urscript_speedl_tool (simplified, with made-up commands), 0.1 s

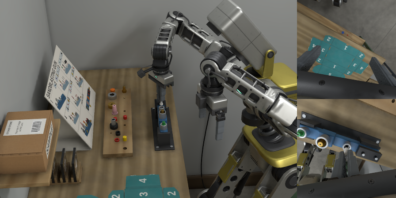R 21 1102 1703, 0 100 0, -57 0 82, 7. L 162 889 1214, 0 100 0, 32 0 -95, 110. Camera 1244, -2 55 84, 100 3 0

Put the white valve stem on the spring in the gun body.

right: speedl(in_tool([-0.012, 0.004, 0.028, 0.00, 0.00, 0.00]), a=5)
right: rq_move(246)
left: speedl(in_tool([0.000, 0.000, 0.000, 0.00, 0.00, 0.00]), a=5)
left: rq_move(0)
